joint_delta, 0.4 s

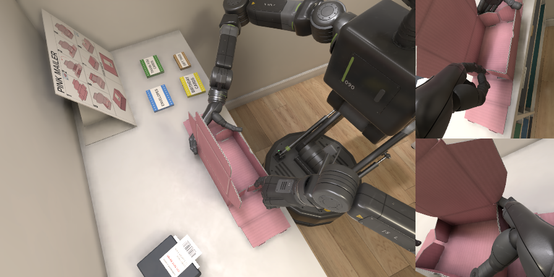R joints 72 67 -80 115 62 -15 94, 518 -139 51, 7 91 -41, 98 -14 -14, 96, tips 16 -35 108, 21 126 110, 4 128 111, -13 127 107, -30 123 86. L joints 103 45 -86 109 90 -65 9, 486 104 90, -7 10 -99, -56 82 12, 0, tips 32 -78 94, 30 -110 121, 5 -40 64, -10 -38 59, -22 -37 54. Torso joints 182. Base. Camera 731 202 781, -23 -45 -86, -85 52 -5

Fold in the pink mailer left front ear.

R259496726540175538630500t483511505i500498502m500499501r500500501l500500499 L414640562450659606169500t500500500i499500500m500500500r500500499l500500500 T499 B500500500
